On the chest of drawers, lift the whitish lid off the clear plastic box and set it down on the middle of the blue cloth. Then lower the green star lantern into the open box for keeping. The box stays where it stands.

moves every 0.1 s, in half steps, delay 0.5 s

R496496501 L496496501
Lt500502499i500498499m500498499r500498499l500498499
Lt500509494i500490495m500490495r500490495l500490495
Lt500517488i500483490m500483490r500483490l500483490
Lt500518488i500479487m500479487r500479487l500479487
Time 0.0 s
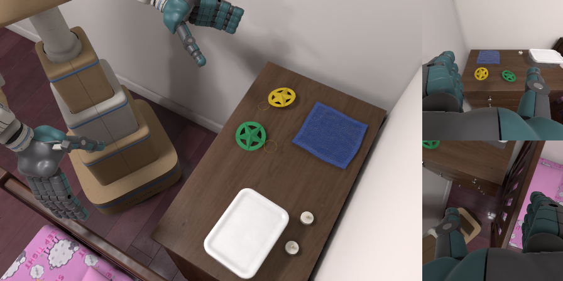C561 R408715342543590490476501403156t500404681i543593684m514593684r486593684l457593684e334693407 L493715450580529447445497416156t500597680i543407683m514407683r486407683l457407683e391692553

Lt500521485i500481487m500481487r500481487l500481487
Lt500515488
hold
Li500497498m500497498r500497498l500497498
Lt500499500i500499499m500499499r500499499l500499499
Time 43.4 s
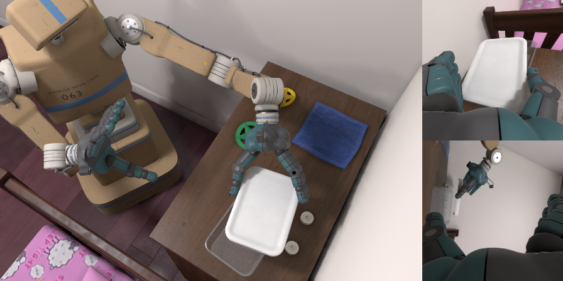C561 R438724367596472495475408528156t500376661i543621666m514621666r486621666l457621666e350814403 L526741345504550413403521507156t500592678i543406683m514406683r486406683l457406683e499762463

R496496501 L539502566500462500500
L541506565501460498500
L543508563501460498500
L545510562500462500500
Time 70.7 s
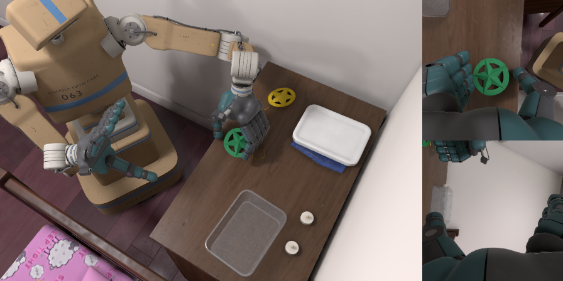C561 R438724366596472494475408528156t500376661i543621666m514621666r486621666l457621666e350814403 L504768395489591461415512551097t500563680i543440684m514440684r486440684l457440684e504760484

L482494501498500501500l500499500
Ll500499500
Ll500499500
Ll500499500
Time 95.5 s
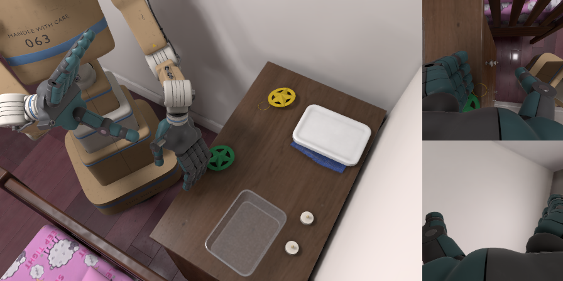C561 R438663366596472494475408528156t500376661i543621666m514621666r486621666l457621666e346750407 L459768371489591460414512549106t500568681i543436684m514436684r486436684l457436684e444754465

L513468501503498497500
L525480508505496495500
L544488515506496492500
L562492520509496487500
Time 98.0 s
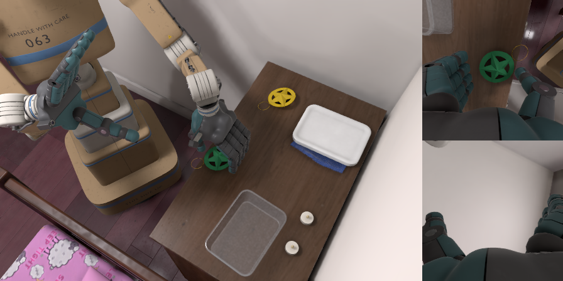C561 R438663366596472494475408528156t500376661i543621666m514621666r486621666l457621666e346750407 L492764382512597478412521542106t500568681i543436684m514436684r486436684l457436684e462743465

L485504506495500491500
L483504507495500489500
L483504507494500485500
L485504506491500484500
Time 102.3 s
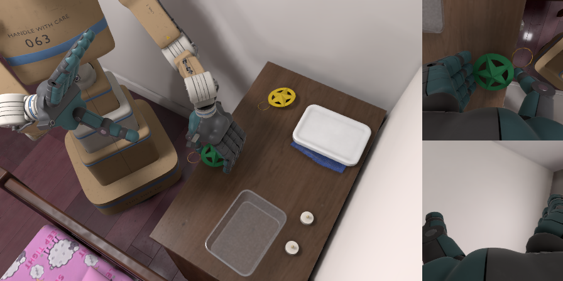C561 R438663366596472494475408528156t500376661i543621666m514621666r486621666l457621666e346750407 L490768383511597476411520542092t500561681i543443684m514443684r486443684l457443684e461746468

L533444447492468502500
L529450440492468502500
L524458437492466500500
L519464434491466498500
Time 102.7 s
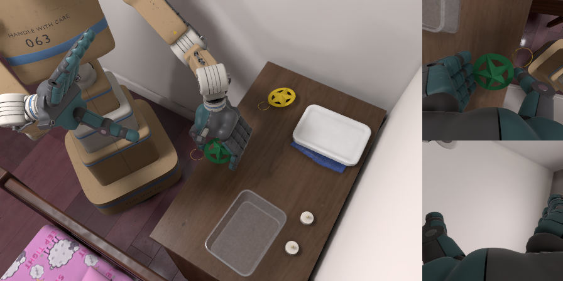C561 R438663366596472494475408528156t500376661i543621666m514621666r486621666l457621666e346750407 L494757381504597474407513534092t500561681i543443684m514443684r486443684l457443684e469737465

L513470434489468497500
L509474435488468493500
L505480436488466493500
L504484432488466493500
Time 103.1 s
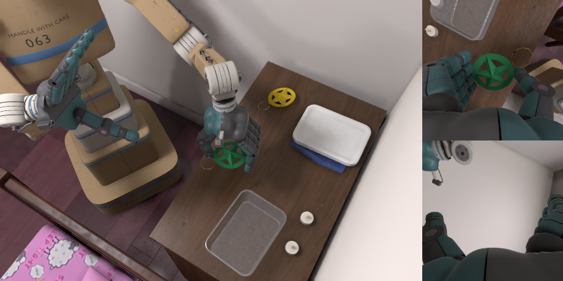C561 R438663366596472494475408528156t500376661i543621666m514621666r486621666l457621666e346750407 L501746370507595471401510512092t500561681i543443684m514443684r486443684l457443684e473727456

L504488432487468491500
L501490431487470489500
L501492431487468489500
L501494431489470489500
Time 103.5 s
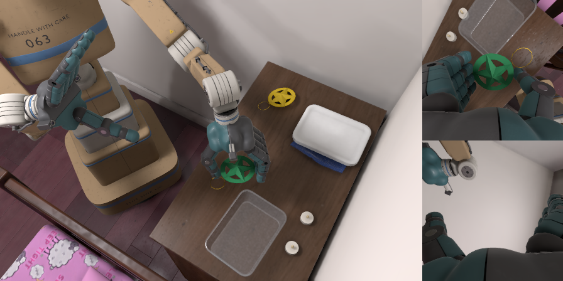C561 R438663366596472494475408528156t500376661i543621666m514621666r486621666l457621666e346750408 L505740355515593467402511486092t500561681i543443684m514443684r486443684l457443684e469719445

L501496435488472487500
L499498444488476487500
L498498455489482489500
L498498463491486490500
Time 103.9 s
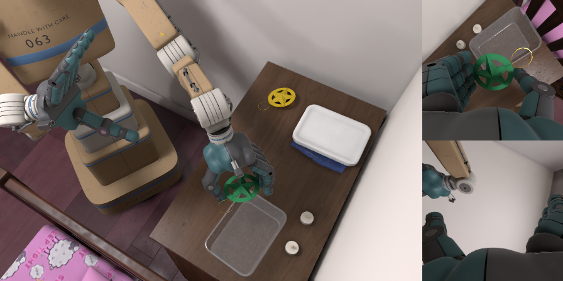C561 R438663366596472494475408528156t500376661i543621666m514621666r486621666l457621666e346750408 L507737340527590465409513462092t500561681i543443684m514443684r486443684l457443684e462713435

L497498474493488491500
L496498485496492493500
L495498495
hold
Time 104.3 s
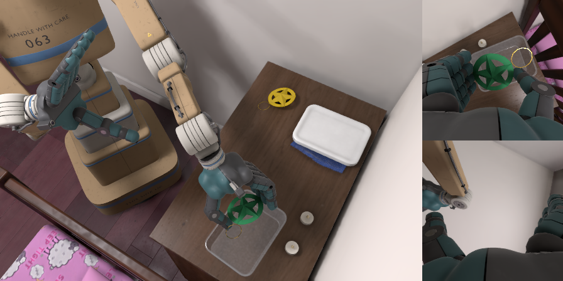C561 R438663366596472494475408528156t500376661i543621666m514621666r486621666l457621666e347750408 L508737326541584466420515442092t500561681i543443684m514443684r486443684l457443684e454704425

hold
hold
R497498503 L494498508
R497506503e496508493 L494506508e496494495
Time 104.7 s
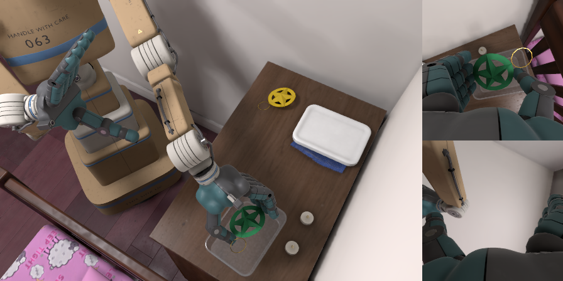C561 R438663366596472494475408528156t500376661i543621666m514621666r486621666l457621666e347750408 L509737319549581466427516434092t500561681i543443684m514443684r486443684l457443684e449695420

R499520502e497522490 L494520508e498512494
R498538501e497538490 L496538509e498530494
R498548501e496546495 L498548507e498538494
R498552501e496548499 L498552507e498540494
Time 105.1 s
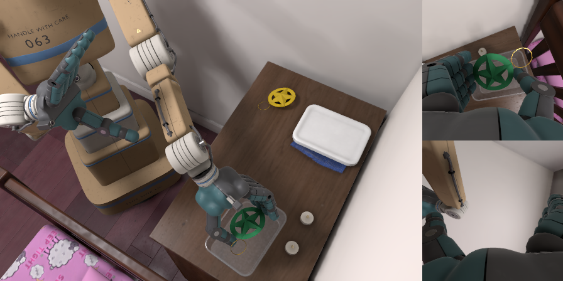C561 R438663366596472494475408528156t500376661i543621666m514621666r486621666l457621666e346750408 L509737318549580466427517434092t500561681i543443684m514443684r486443684l457443684e449695420

R497546503e497546497 L495544505e498536494
R497540505e497542490 L494538508e500534494
R497536505e499540488 L494536508e500534494
R497538503e499540488 L496536507e500534494
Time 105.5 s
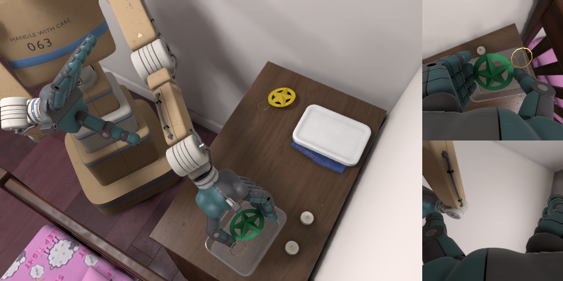C561 R438670366596472494475407528156t500376661i543621666m514621666r486621666l457621666e346757408 L509744319549580466427517434092t500561681i543443684m514443684r486443684l457443684e449704420

R497532503e500538484 L497530505e502532491
R499518502e500528477 L497514505e502522491
R499502502
L495490505
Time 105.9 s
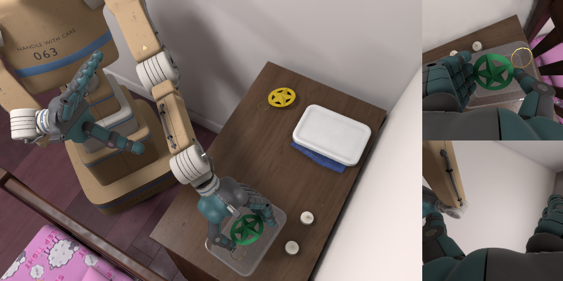C561 R438679366596472494475408528156t500376661i543621666m514621666r486621666l457621666e347765409 L509754318549580466427517434092t500561681i543443684m514443684r486443684l457443684e450713420

L495492505
hold
hold
L497506503
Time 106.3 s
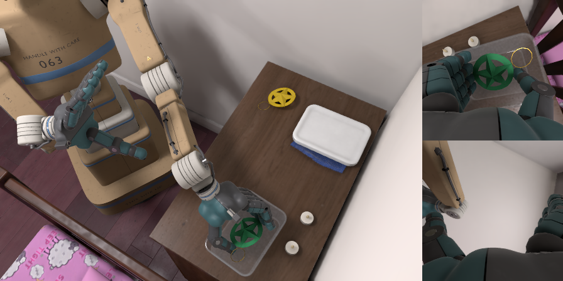C561 R438686366596472494475407528156t500376661i543621666m514621666r486621666l457621666e347773407 L509761319549580466427517434092t500561681i543443684m514443684r486443684l457443684e450724420

L497510503
L497514505
L497516505500498500500
R497496503 L497516505501498502500
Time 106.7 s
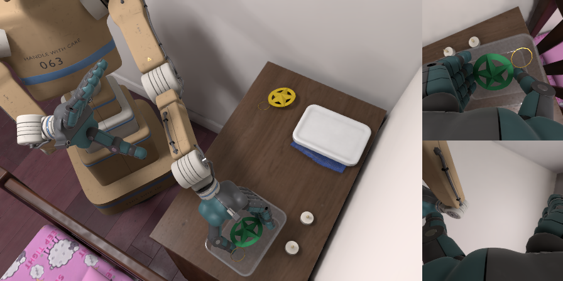C561 R438686366596472494475408528156t500376661i543621666m514621666r486621666l457621666e348773407 L509760319549580466427517434092t500561681i543443684m514443684r486443684l457443684e451724420

L497510503
L497508505
L495506505
L496502507502500499500
